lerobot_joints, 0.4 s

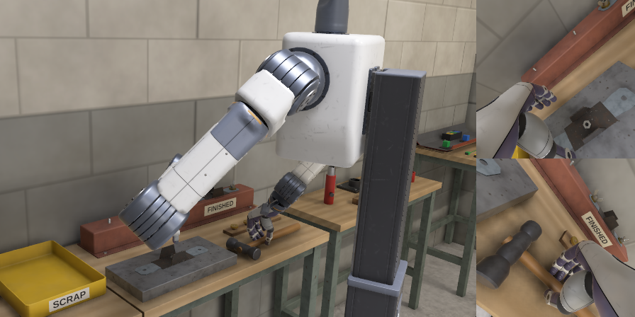R joints 9 52 -81 121 -19 -85 97, 267 -232 20, -6 -17 -98, 97 -24 -1, 22, tips 14 26 124, 21 64 125, 4 62 125, -12 63 122, -27 64 109. L joints 34 38 -73 116 15 -65 52, 431 59 118, -1 0 -100, -90 44 1, 87, tips 15 4 124, 21 -98 125, 4 -98 125, -12 -99 122, -28 -99 105. Torso joints 858. Base. Camera -238 1145 669, 38 -89 -26, -91 -41 5
{"right_j1.pos": 9.0, "right_j2.pos": 51.6, "right_j3.pos": -81.0, "right_j4.pos": 121.2, "right_j5.pos": -19.0, "right_j6.pos": -84.9, "right_j7.pos": 96.6, "right_grip.pos": 23, "right_thumb_x.pos": 14.2, "right_thumb_y.pos": 26.2, "right_thumb_z.pos": 124.1, "right_index_x.pos": 21.0, "right_index_y.pos": 64.2, "right_index_z.pos": 125.1, "right_middle_x.pos": 4.1, "right_middle_y.pos": 62.2, "right_middle_z.pos": 125.4, "right_ring_x.pos": -12.4, "right_ring_y.pos": 62.8, "right_ring_z.pos": 121.6, "right_little_x.pos": -27.1, "right_little_y.pos": 64.5, "right_little_z.pos": 109.2, "left_j1.pos": 34.0, "left_j2.pos": 37.8, "left_j3.pos": -73.1, "left_j4.pos": 116.0, "left_j5.pos": 15.4, "left_j6.pos": -64.7, "left_j7.pos": 51.8, "left_grip.pos": 91, "left_thumb_x.pos": 15.2, "left_thumb_y.pos": 4.1, "left_thumb_z.pos": 124.4, "left_index_x.pos": 21.0, "left_index_y.pos": -97.9, "left_index_z.pos": 125.1, "left_middle_x.pos": 4.1, "left_middle_y.pos": -98.1, "left_middle_z.pos": 125.2, "left_ring_x.pos": -12.4, "left_ring_y.pos": -99.0, "left_ring_z.pos": 121.6, "left_little_x.pos": -28.2, "left_little_y.pos": -99.2, "left_little_z.pos": 105.1, "t1.pos": 858.3, "forward.pos": 0.0, "left.pos": 0.0, "turn_left.pos": 0.0}

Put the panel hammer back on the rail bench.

{"right_j1.pos": 7.4, "right_j2.pos": 54.1, "right_j3.pos": -79.6, "right_j4.pos": 121.0, "right_j5.pos": -20.7, "right_j6.pos": -77.2, "right_j7.pos": 103.4, "right_grip.pos": 0, "right_thumb_x.pos": 18.4, "right_thumb_y.pos": 61.2, "right_thumb_z.pos": 109.5, "right_index_x.pos": 20.0, "right_index_y.pos": 49.0, "right_index_z.pos": 118.8, "right_middle_x.pos": 4.5, "right_middle_y.pos": 50.9, "right_middle_z.pos": 121.1, "right_ring_x.pos": -11.9, "right_ring_y.pos": 56.9, "right_ring_z.pos": 120.7, "right_little_x.pos": -27.5, "right_little_y.pos": 60.7, "right_little_z.pos": 109.2, "left_j1.pos": 30.1, "left_j2.pos": 32.4, "left_j3.pos": -73.5, "left_j4.pos": 114.5, "left_j5.pos": 7.2, "left_j6.pos": -69.9, "left_j7.pos": 58.1, "left_grip.pos": 91, "left_thumb_x.pos": 15.3, "left_thumb_y.pos": 4.4, "left_thumb_z.pos": 124.3, "left_index_x.pos": 20.9, "left_index_y.pos": -97.7, "left_index_z.pos": 124.9, "left_middle_x.pos": 4.1, "left_middle_y.pos": -97.7, "left_middle_z.pos": 125.2, "left_ring_x.pos": -12.5, "left_ring_y.pos": -98.8, "left_ring_z.pos": 121.6, "left_little_x.pos": -28.2, "left_little_y.pos": -99.2, "left_little_z.pos": 105.5, "t1.pos": 858.3, "forward.pos": 0.0, "left.pos": 0.0, "turn_left.pos": 0.0}
